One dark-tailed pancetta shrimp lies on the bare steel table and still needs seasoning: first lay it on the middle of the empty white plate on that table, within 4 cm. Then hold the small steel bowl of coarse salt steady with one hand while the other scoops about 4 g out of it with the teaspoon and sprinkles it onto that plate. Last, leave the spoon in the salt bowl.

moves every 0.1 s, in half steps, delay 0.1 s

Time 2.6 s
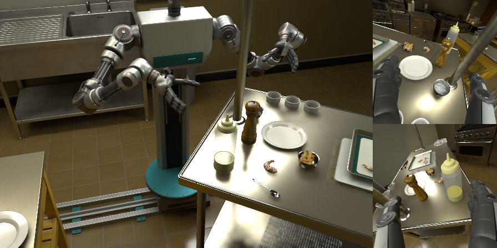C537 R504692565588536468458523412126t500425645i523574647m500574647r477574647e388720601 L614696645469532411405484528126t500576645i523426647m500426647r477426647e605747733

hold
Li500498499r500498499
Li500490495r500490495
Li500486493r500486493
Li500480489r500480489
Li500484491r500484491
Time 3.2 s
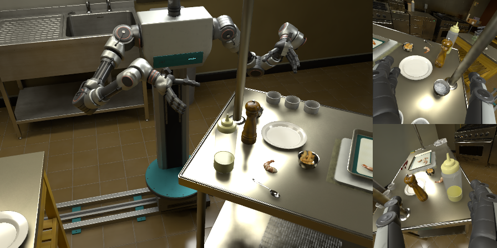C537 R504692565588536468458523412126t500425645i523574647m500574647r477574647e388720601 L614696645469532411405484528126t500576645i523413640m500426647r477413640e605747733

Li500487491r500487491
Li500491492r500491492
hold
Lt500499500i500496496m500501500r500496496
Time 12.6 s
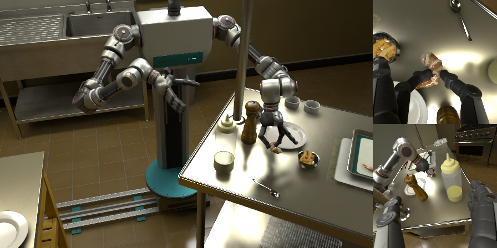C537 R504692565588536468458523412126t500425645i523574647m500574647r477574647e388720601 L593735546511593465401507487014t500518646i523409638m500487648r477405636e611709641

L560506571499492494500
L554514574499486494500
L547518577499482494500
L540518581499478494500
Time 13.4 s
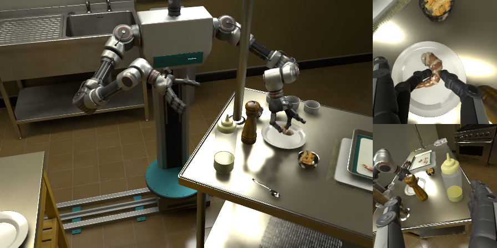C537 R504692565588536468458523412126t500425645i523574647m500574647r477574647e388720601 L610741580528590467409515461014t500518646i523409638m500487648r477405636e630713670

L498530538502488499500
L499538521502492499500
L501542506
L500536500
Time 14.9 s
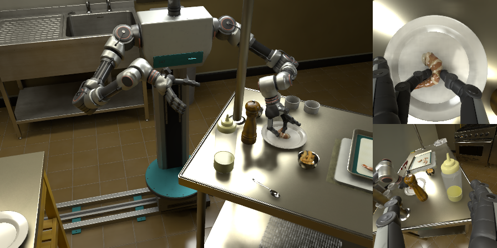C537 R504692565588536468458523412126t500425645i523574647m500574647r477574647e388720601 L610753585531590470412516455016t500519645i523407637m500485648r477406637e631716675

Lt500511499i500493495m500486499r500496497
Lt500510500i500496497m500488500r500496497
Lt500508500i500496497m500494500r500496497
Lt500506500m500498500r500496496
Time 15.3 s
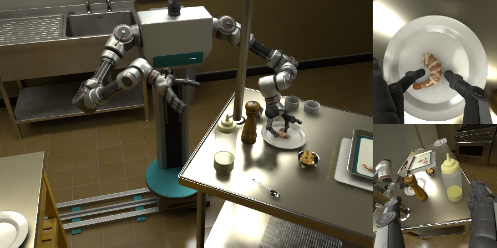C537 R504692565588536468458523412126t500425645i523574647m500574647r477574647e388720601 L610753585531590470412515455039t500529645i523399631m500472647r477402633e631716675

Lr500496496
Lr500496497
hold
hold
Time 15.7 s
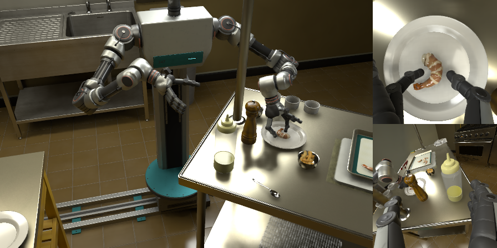C537 R504692565588536468458523412126t500425645i523574647m500574647r477574647e388720601 L610753585531590470412515455042t500532645i523397629m500472647r477397629e631716675

Lt500501500
L500494500
L500484500t500503500m500497500
L499466503t500507500m500492500
L499450507501502502500t500512500m500486500
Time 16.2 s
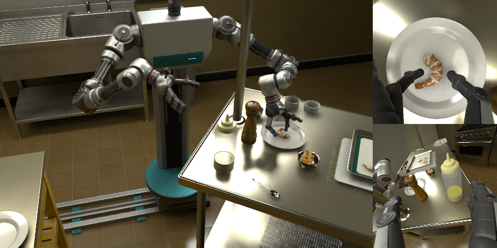C537 R504692565588536468458523412126t500425645i523574647m500574647r477574647e388720601 L610750586531590470412516455047t500534645i523397629m500470647r477397629e631714675

L498448519504510503500t500516500m500483500
L495456536504518505500t500518500m500481500
L491466551505522506500t500519500m500481500
L487478561508526507500t500516500m500484500
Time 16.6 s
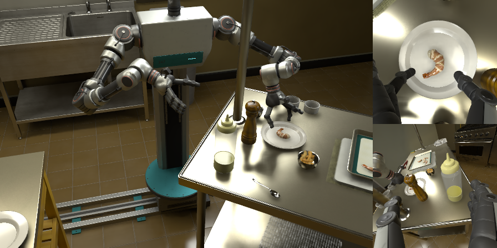C537 R504692565588536468458523412126t500425645i523574647m500574647r477574647e388720601 L608740593525592469407514466085t500551645i523397629m500449647r477397629e635709679

L483484563506530508500
L479488563506530508500e521480559
L473492561506530508500t500503500
L471498560504530509500
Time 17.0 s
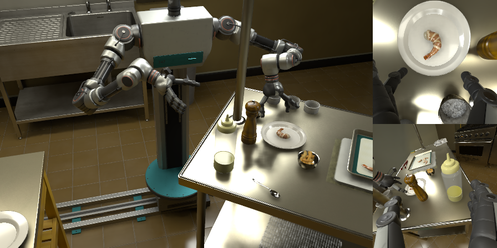C537 R504692565588536468458523412126t500425645i523574647m500574647r477574647e388720601 L604737605515594469402510485104t500561645i523397629m500439647r477397629e639705689

L468500559503528507500
L463502557502528508500
L461504554502528508500
L461508549502528508500
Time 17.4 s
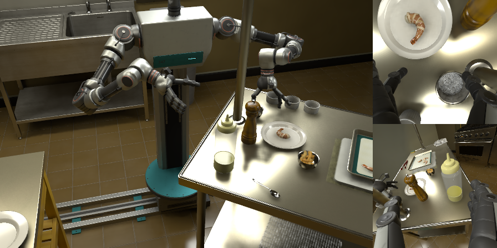C537 R504692565588536468458523412126t500425645i523574647m500574647r477574647e388720601 L595737619502595468401505509105t500562645i523397629m500439647r477397629e643697703

L463508544501524506500
L468508535499518507500
L476506524500514504500
L483506517500510504500
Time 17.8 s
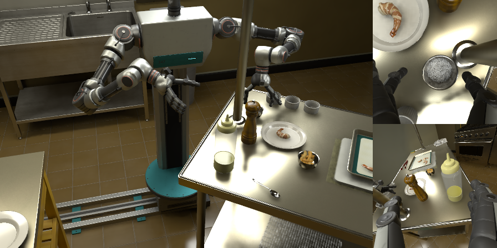C537 R504692565588536468458523412126t500425645i523574647m500574647r477574647e388720601 L588739627493595469403501524105t500562645i523397629m500439647r477397629e644691709

L493504508
hold
hold
L500510500t500498500
L498520501t500496500m500502500
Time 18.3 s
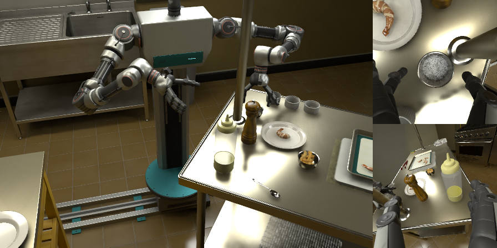C537 R504692565588536468458523412126t500425645i523574647m500574647r477574647e388720601 L587740628491595469403500525105t500562645i523397629m500439647r477397629e644690711

L497532499t500493501i500505504m500508501r500505504
L497538499t500497500i500499500m500503500r500501500
L500534500t500499500m500499500r500499500
L500526500t500499500i500499500m500502500r500499499
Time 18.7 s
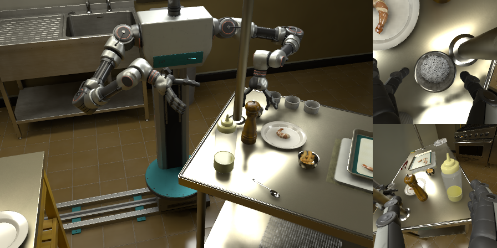C537 R504692565588536468458523412126t500425645i523574647m500574647r477574647e388720601 L587747628491595469403499525096t500558645i523399631m500444648r477400631e643692711

L500518500t500501499i500499499m500500499r500498499
L500508500t500495499m500506499
L500502500t500490499m500510499
Lt500489500m500511500
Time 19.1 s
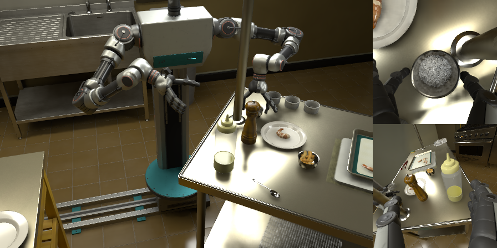C537 R504692565588536468458523412126t500425645i523574647m500574647r477574647e388720601 L587750628491595469403500525093t500556645i523398629m500446647r477397629e643693711

Lt500491500m500510500
Lt500499501m500505500
Lt500505500
Lt500501501i500503503m500508500r500502502
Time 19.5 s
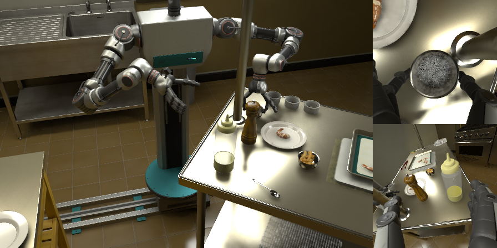C537 R504692565588536468458523412126t500425645i523574647m500574647r477574647e388720601 L587750628491595469403500525080t500551645i523398629m500453647r477397629e643693711

L502500499t500498500i500506505m500508500r500506505
L503500501t500492500i500506505m500510500r500508506
L508500503i500506505r500507506
L512498507t500492500i500506505r500506505
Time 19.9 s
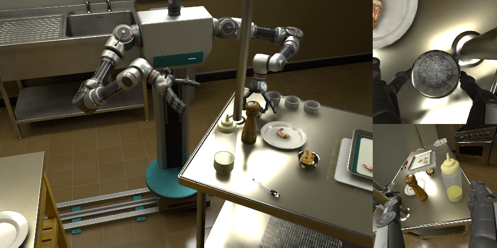C537 R504692565588536468458523412126t500425645i523574647m500574647r477574647e388720601 L587750628491595469403500525078t500551645i523403634m500456647r477404635e643692712

L518498509502500499500t500494500i500507505r500507505
L523500511i500507505m500510499r500504503
L525500511
L525498511i500505503r500501501
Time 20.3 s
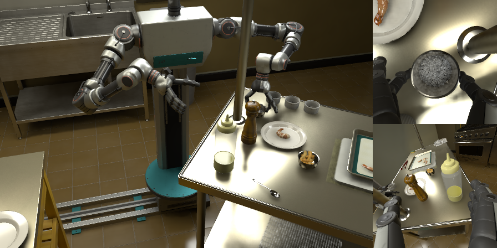C537 R504692565588536468458523412126t500425645i523574647m500574647r477574647e388720601 L592750630492595469403500525078t500551645i523410639m500455647r477409639e644685716

L522500510r500500499
L517500508
L511500506i500503502
L508500503
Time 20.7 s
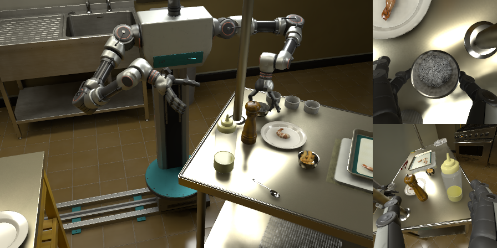C537 R504692565588536468458523412126t500425645i523574647m500574647r477574647e388720601 L596750632492595469403500525078t500551645i523414641m500455647r477413641e644678718

L504500503
hold
hold
Li500499499
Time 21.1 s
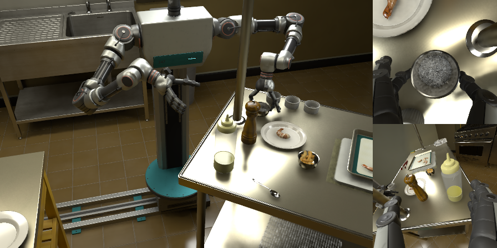C537 R504692565588536468458523412126t500425645i523574647m500574647r477574647e388720601 L596750632492595469403500525078t500551645i523416643m500455647r477414642e644677719

hold
Lr500495497
Lt500500502i500497498m500504501r500492495
Lt500508503i500491494m500494503r500494496
Lt500518502i500487491m500478502r500490493
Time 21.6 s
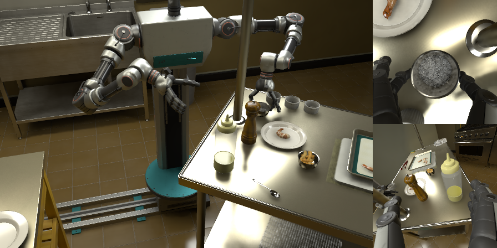C537 R504692565588536468458523412126t500425645i523574647m500574647r477574647e388720601 L596750632492595469403500525078t500551645i523415642m500455647r477411640e644677719

Lt500522499i500487491m500474499r500494495
Lt500518498i500489492m500481498
Lt500510498m500488497r500496497
Li500497497r500495496
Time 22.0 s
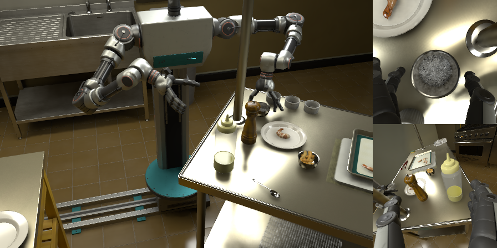C537 R504692565588536468458523412126t500425645i523574647m500574647r477574647e388720601 L596750632492595469403500525121t500571646i523400632m500432648r477405636e644677719

Lt500502499
Li500499499r500496497
R500492500e500492500 L500492500i500497497m500499500r500496496e500490500
R500478500e500478500 L500478500e500476500
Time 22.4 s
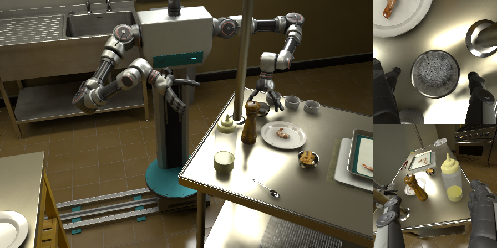C537 R504691565588536468458523412126t500425645i523574647m500574647r477574647e388719601 L596750632492595469403500525126t500575645i523400632m500427646r477401632e644676719

R500462500e500462500 L500464500r500497497e500462500
R500452500e501454497 L500452500e500454500
R500444500e502448495 L500442500e499448503
R500448500e502452495 L500448500e499450503
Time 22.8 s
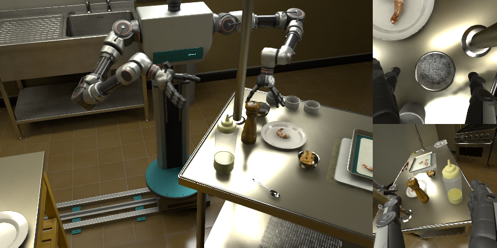C537 R504682565588536468458523412126t500425645i523574647m500574647r477574647e388709601 L596741632492595469403500525126t500575645i523400631m500426646r477398629e644667719

R500458500e500458500 L500458500e500458500
R500460500e499460503 L500462500e500460500
R500458500e499458503 L501458497e500458500
R500458500e498456501 L500458500e500456500
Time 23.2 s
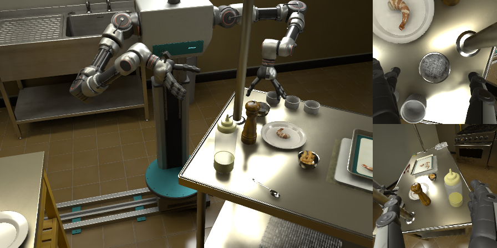C537 R504673565588536468458523412126t500425645i523574647m500574647r477574647e388702600 L596732632492595469403500525126t500575645i523400631m500426646r477398629e644660719

R500464500e499460503 L500462500e500458500
R500474500e498470505 L500474500e500468500
Le501486502
hold
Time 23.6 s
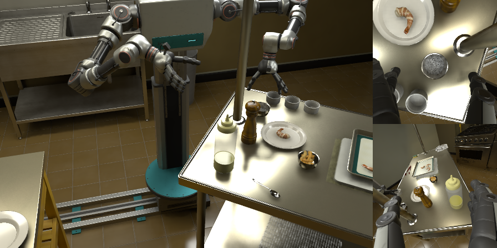C537 R504665565588536468458523412126t500425645i523574647m500574647r477574647e388694601 L596724632492595469403500525126t500575645i523400631m500426646r477398629e644651719

hold
hold
hold
L491502504499496503500t500496500i500498498m500504500
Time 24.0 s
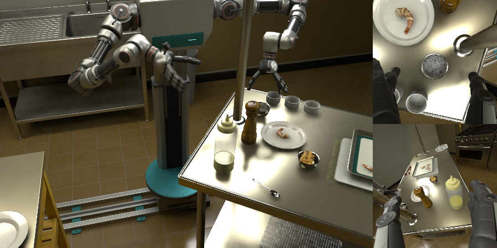C537 R504666565588536468458523412126t500425645i523574647m500574647r477574647e388694601 L596724632492595469403500525126t500575645i523400631m500426646r477398629e644651719

L479506507501490506500t500491500m500509500
L464512512503484512500t500488500m500512500
L453518518504478518500t500489500m500511500
R500500500 L444522522505474520500t500491500m500511500
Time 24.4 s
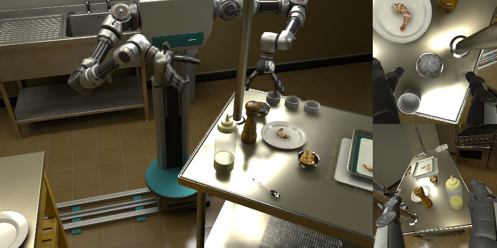C537 R504666565588536468458523412126t500425645i523574647m500574647r477574647e388694601 L590726634488594469402493516112t500566645i523400632m500436647r477398629e644655718

L441520521506472522500t500493500m500511500
L439520520507472521500t500494500m500511500
L438520518507470521500t500494500m500511500
L437520516509470520500t500493499m500511496
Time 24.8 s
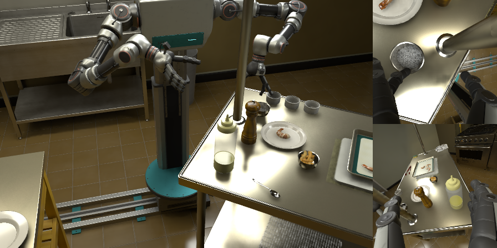C537 R504666565588536468458523412126t500425645i523574647m500574647r477574647e388694601 L577731638480593470403477495092t500558646i523401632m500449647r477398629e643666717

L438520518509472520500t500493499m500512492
L439520515509472520500t500492500m500512487
L436520514511472519500t500492499m500512487
L435520513511472519500t500491496m500511491
